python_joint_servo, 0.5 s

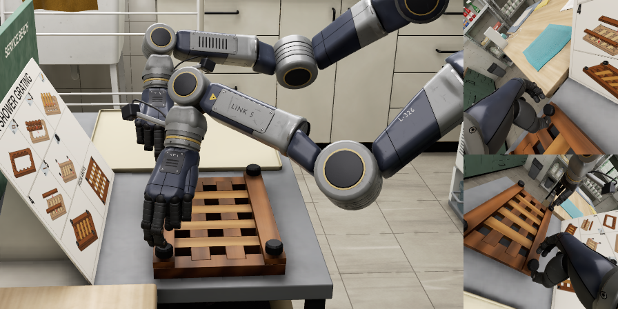R joints 20 59 -37 45 68 -90 -78, 599 -151 957, 0 0 -100, 6 100 0, 38, tips 15 20 124, 24 73 125, 6 74 125, -10 40 66, -22 39 59. L joints 3 55 -47 59 0 -109 98, 600 152 960, 0 0 -100, -33 -94 0, 39, tips 15 -20 124, 24 -74 125, 6 -74 125, -10 -40 66, -22 -39 60. Torso joints 657. Base. Camera 580 1158 1545, -8 -91 -41, -100 8 2
right.servo_j([0.343, 1.036, -0.646, 0.787, 1.188, -1.578, -1.368])
right.gripper.move(0.038)
right.move_thumb(0.015, 0.020, 0.124)
right.move_index(0.024, 0.073, 0.125)
right.move_middle(0.006, 0.074, 0.125)
right.move_ring(-0.010, 0.040, 0.066)
right.move_little(-0.022, 0.039, 0.059)
left.servo_j([0.044, 0.968, -0.816, 1.027, 0.002, -1.904, 1.703])
left.gripper.move(0.039)
left.move_thumb(0.015, -0.020, 0.124)
left.move_index(0.024, -0.074, 0.125)
left.move_middle(0.006, -0.074, 0.125)
left.move_ring(-0.010, -0.040, 0.066)
left.move_little(-0.022, -0.039, 0.060)
torso.move(0.657)
base.move(0.000, 0.000, 0.000)

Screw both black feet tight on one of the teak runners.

right.servo_j([0.333, 1.014, -0.648, 0.745, 1.176, -1.535, -1.415])
right.gripper.move(0.029)
right.move_thumb(0.015, 0.028, 0.124)
right.move_index(0.024, 0.069, 0.125)
right.move_middle(0.006, 0.070, 0.125)
right.move_ring(-0.010, 0.040, 0.065)
right.move_little(-0.021, 0.039, 0.059)
left.servo_j([0.048, 0.946, -0.854, 0.994, 0.021, -1.853, 1.742])
left.gripper.move(0.032)
left.move_thumb(0.015, -0.024, 0.124)
left.move_index(0.024, -0.071, 0.125)
left.move_middle(0.006, -0.072, 0.125)
left.move_little(-0.021, -0.039, 0.060)
